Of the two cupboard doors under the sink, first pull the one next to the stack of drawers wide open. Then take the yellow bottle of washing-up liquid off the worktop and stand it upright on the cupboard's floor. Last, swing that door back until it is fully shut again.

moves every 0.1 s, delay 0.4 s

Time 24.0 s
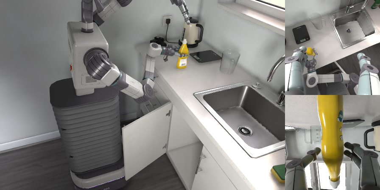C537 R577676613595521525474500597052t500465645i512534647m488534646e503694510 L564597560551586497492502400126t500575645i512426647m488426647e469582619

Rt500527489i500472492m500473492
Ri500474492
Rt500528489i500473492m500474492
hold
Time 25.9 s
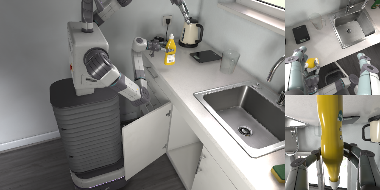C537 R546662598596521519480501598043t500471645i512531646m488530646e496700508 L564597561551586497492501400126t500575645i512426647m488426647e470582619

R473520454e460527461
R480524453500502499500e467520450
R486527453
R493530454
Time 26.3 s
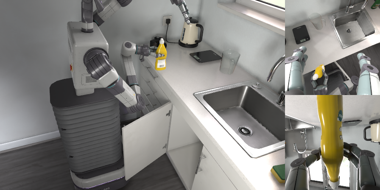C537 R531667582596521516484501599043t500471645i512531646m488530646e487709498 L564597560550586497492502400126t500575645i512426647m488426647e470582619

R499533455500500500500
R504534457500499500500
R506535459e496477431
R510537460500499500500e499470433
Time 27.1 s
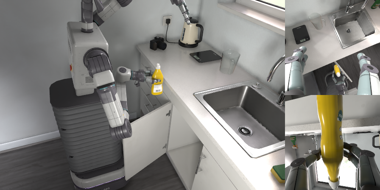C537 R528694545596521517483500599043t500471645i512531646m488530646e474705444 L564597560551586497492502400126t500575645i512426647m488426647e470582619

R519540467499497500500
R519540470500496500500
R519541471500496500500
R519541472500495500500
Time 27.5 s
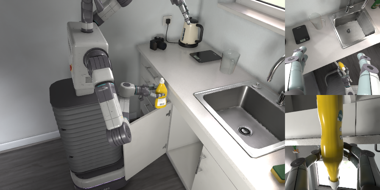C537 R535712530596521521478501598043t500471645i512531646m488530646e474689425 L564597560550586497492502400126t500575645i512426647m488426647e470582619

R519542473500495500500
R520543473500495500500e507492497
R519543475500495500500e507497501
R518544476499495500500e506502504
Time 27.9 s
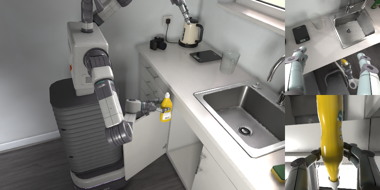C537 R544730518594521527472500596043t500471645i512531646m488530646e475679417 L564597560550586497492502400126t500575645i512426647m488426647e470582620

R517544478499494501500
R514541481500494501500
R512535484500495500500
R509532487500496500500
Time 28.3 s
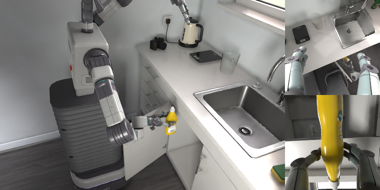C537 R553749507592520534465501594043t500471645i512531646m488530646e478678417 L564597560551586497492502400126t500575645i512426647m488426647e470582620

R507525491500497501500
R503514494499498501500
hold
R499497500 L497498501
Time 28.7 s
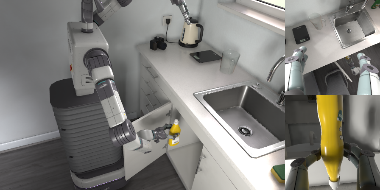C537 R558766500589520541458500591043t500471645i512531646m488530646e479683421 L564597560550586498492502400126t500575645i512426647m488426647e470582620

hold
hold
hold
hold
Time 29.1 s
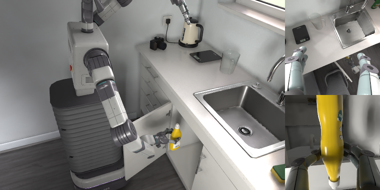C537 R559771498588521543456501590043t500471645i512531646m488530646e480684423 L564597560550586497492502400126t500575645i512426647m488426647e469582620

R499496501
hold
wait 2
L498499501
L498501501
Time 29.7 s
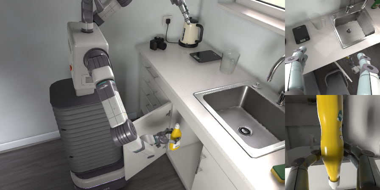C537 R559770499588521542456501590043t500471645i512531646m488530646e480684423 L564597560550586497492502400126t500575645i512426647m488426647e469582620

Re503501498 L499504501e505508499
R499496500e504502496 L499507502e506512499
Re503503494 L499509502e506515499
Re503504494 L498509501e506515500
R499496501501500499500e504504493 L498512501500500500500e507517501
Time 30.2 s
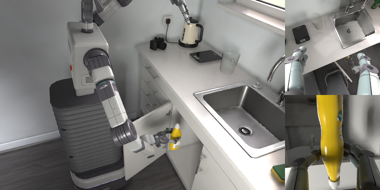C537 R559770499588521542456501590043t500471645i512531646m488530646e480684422 L564597560551586498492502400126t500575645i512426647m488426647e470583620

Re505504493 L498514501e507518501
Re505504492 L498516501e508521502
R500496500e506504491 L498517501e509523502
Re507504491 L498519501e509524503
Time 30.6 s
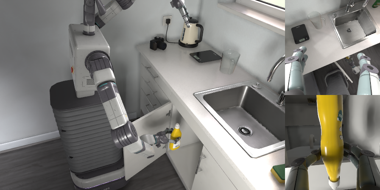C537 R559770498588522542457501590043t500471645i512531646m488530646e482685420 L565602560550586497492502400126t500575645i512426647m488426647e472589622

Re508503492 L498519501e509524503
R499495501e508503493 L498520501e510524503
Re508503493 L498521501e510526504
Re509503494 L498521501e510526503
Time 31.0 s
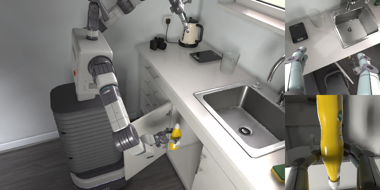C537 R559770498588521542456500590043t500471645i512531646m488530646e484687416 L565610561550586497492502400126t500575645i512426647m488426647e475598624

Re511502495 L498522501e511527503
Re511502496 L498521501e511527503
Re511501496 L497520501e511526503
Re513500497 L497520500e511527502
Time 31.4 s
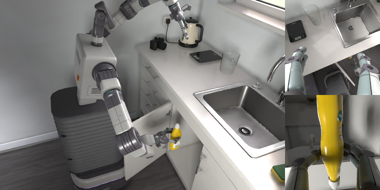C537 R559770499588521543456500590043t500471645i512531646m488530646e487688413 L565620561550586497492502400126t500575645i512426647m488426647e478608627

R499497500e515499499 L497518500e511527501
Re515498500 L497517500e511527500
R499498501e516497502 L497515500e511526500
Re515497503 L497514500e510524499
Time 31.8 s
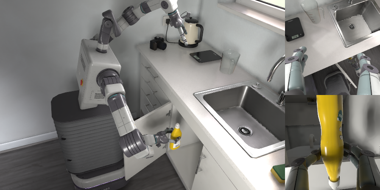C537 R559770498588521543456500590043t500471645i512531646m488530646e492688412 L565630561550586497492502400126t500575645i512426647m488426647e482619629

Re512497503 L497511501e509520500
Re508498503 L496508500e507516500
R498499500e507499503 L496508500e507514500
Re506500502 L497506500e506512499
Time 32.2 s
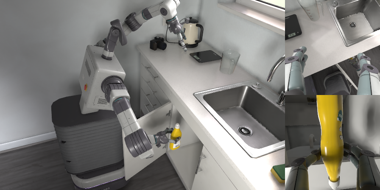C537 R559770498588521543456500590043t500471645i512531646m488530646e499687412 L565638560550586497492502400126t500575645i512426647m488426647e486630630

L498503500e505510499
L498502501
L498499501
L497498501
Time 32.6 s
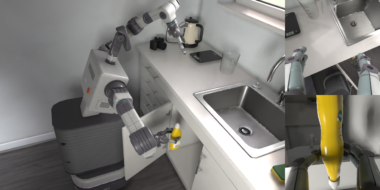C537 R560770499588521543456500590043t500471645i512531647m488530646e503685414 L565642560550586498492502400126t500575645i512426647m488426647e488635631

hold
hold
hold
R503512502 L499500501
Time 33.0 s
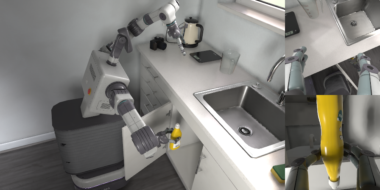C537 R560770499588520543456500590043t500471645i512531646m488530646e503685414 L564642560550586498492502400126t500575645i512426647m488426647e488636631

R507526505499501500500
R511538506500503500500
R513543508500503500500
R514548509500503500500
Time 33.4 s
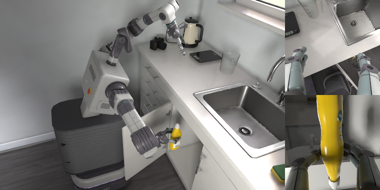C537 R560771499588520543456500590043t500471645i512531646m488530646e503688413 L564642560550586497492502400126t500575645i512426647m488426647e489636631

R514550510500503500500
R514552511500503501500
R515552511499503501500e496553524
R516550511
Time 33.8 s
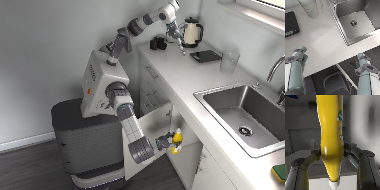C537 R565788501590520540459501591043t500471645i512531646m488530646e498712415 L564642560550586498492502400126t500575645i512426647m488426647e489636631

R517552513500502500500
R518551513
R518549514500502501500
R520547513
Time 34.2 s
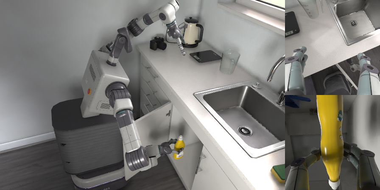C537 R572811506591521536464501593043t500471645i512531646m488530646e496734424 L564642560550586498492502400126t500575645i512426647m488426647e489636631

R520545514
R520539512499501501500
R519533511
R516528508
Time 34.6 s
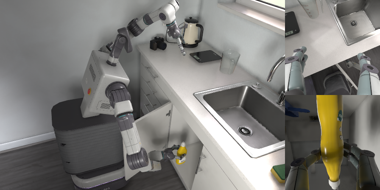C537 R580833511592520533466500594043t500471645i512531647m488530646e497752440 L564642560550586498492502400126t500575645i512426647m488426647e489636631

R513523507
R508519504
R505515502
R502508501
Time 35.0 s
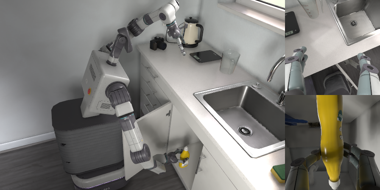C537 R589850516592521533466501594043t500471645i512531646m488530646e501761458 L564642560550586498492502400126t500575645i512426647m488426647e489636631

R500501501
hold
hold
hold
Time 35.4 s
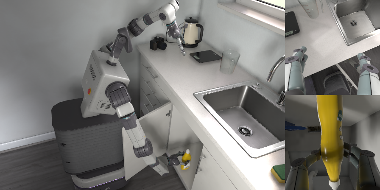C537 R592859518592521533466501594043t500471645i512531646m488530646e504764469 L564642560550586498492502400126t500575645i512426647m488426647e489636631

hold
R499499500
R499502500
R500503501
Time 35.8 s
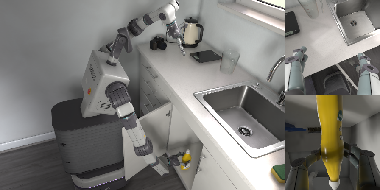C537 R592859518592521533467501594043t500471645i512531646m488530646e504764469 L564642560550586498492502400126t500575645i512426647m488426647e489636631

R500502500
R499502500
R499502500
R499496500
R498496500
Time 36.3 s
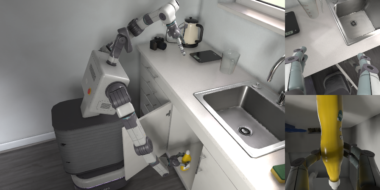C537 R593861518592521533467501594043t500471645i512531646m488530646e504765472 L564642560550586498492502400126t500575645i512426647m488426647e489636631

hold
hold
hold
hold
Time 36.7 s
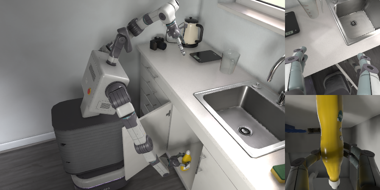C537 R593862518592521532467501594043t500471645i512531646m488530646e504765473 L564642560550586497492502400126t500575645i512426647m488426647e489636631

R499497500t500526490i500476493m500477494
Rt500512497i500489498m500490498
Rt500499500i500500501m500500501
Rt500499500i500501500m500501500
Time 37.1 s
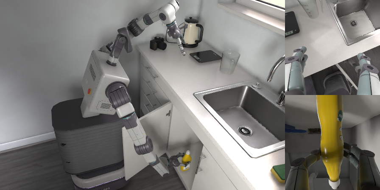C537 R593862518592521532467501594043t500470645i512531647m488530646e504765473 L564642560550586497492502400126t500575645i512426647m488426647e489636631

Rt500499500i500502500m500502500
Rt500499499i500502499m500502499
R499498500t500497500i500504500m500504500
Rt500489500i500509500m500509500
Rt500486500i500512500m500512500
Rt500489500i500509500
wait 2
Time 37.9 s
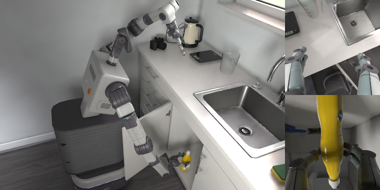C537 R592862518592521532467501594051t500466645i512535647m488534647e504765473 L564642560550586497492502400126t500575645i512426647m488426647e489636631

hold
R492494498
R483488494
R476480491
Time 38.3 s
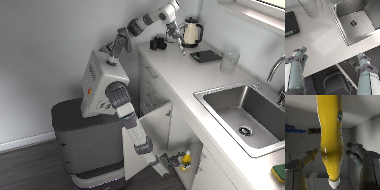C537 R592862518592521532467501594074t500454645i512545647m488545646e504765473 L564642560550586497492502400126t500575645i512426647m488426647e489636631

R476472492
R476463492500500500500
R477456492500499501500
R480450492500498503500
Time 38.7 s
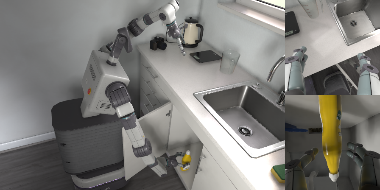C537 R587858516592522532467501594074t500454645i512545647m488545646e501763462 L564642560550586497492502400126t500575645i512426647m488426647e489636630

R483447493499498504500
R486446495499498506500
R487444496498498507500
R488444497497498507500
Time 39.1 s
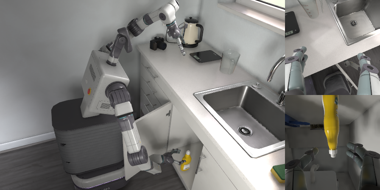C537 R577841512591525533466500594074t500454645i512545647m488545646e495753441 L564642560550586497492502400126t500575645i512426647m488426647e489636631

R487445498497499507500e507457473
R486446499497500507500e510455477
R485447499496501507500
R488462500496501505500
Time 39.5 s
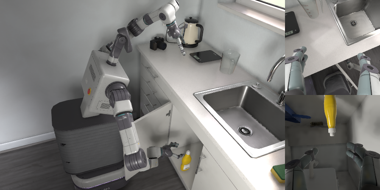C537 R572819510587535534464499593074t500454645i512545647m488545646e493736425 L564642560550586497492502400126t500575645i512426647m488426647e489636631

R494482500
hold
hold
hold
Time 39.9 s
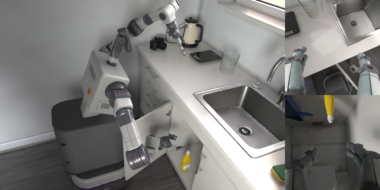C537 R566799510583546532464501593074t500454645i512545647m488545646e497718416 L564642560550586497492502400126t500575645i512426647m488426647e489636631

hold
hold
R499499500 L498496501
Re497502502 L497493500e500497498
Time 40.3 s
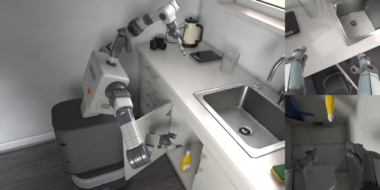C537 R566799510583546531464501593074t500454645i512545647m488545646e497718416 L564642560550586498492502400126t500575645i512426647m488426647e489636631

R499499500 L497490500e499493497
Re493501503 L496487500500500499500e498490497
R498501500e493502504 L497488501e498490497
Re492501505 L498486501e497487497
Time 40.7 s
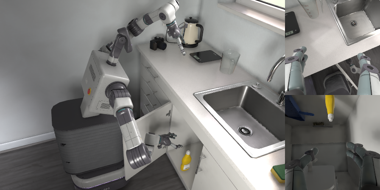C537 R566799510583546531464501593074t500454645i512545647m488545646e497718416 L564642560550587497492502400126t500575645i512426647m488426647e488635630

Re491499506 L499483501e496484496
Re490498507 L498481500e495482495
Re490497508 L498480500e495481495
Re490496509 L499480501e495480495
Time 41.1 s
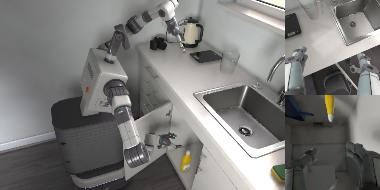C537 R566799510583546531464501593074t500454645i512545647m488545646e494717418 L563636560551586498492502400126t500575645i512426647m488426647e486630630

Re490495510 L499478501e494478495
Re491494511 L499478501e493478494
Re492493512 L499477501e494478493
Re492492512 L499477501e494478493
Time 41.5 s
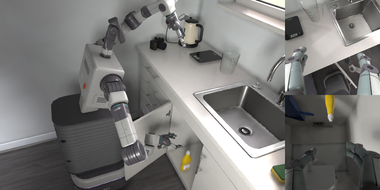C537 R566799510583546531464501593074t500454645i512545647m488545646e490715421 L563628560551586498492502400126t500575645i512426647m488426647e483621628

Re493492513 L498477501e494478493
Re494492513 L499477501e494479493
Re495491513 L499477501e494479492
Re495491513 L499478501e495480492
